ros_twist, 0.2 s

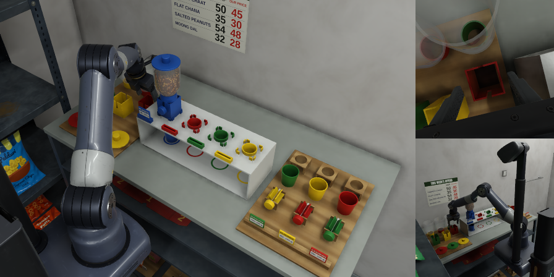R 605 307 108, 27 0 -96, 2 -100 1, 76. Base. Camera -264 -594 1053, 59 42 -69, 58 -81 1

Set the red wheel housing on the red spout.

twist: {linear: {x: 0.021, y: 0.001, z: -0.002}, angular: {x: 0.00, y: 0.00, z: 0.00}}
gripper: {position: 0.076}
cmd_vel: {linear: {x: 0.000, y: 0.000}, angular: {z: 0.00}}
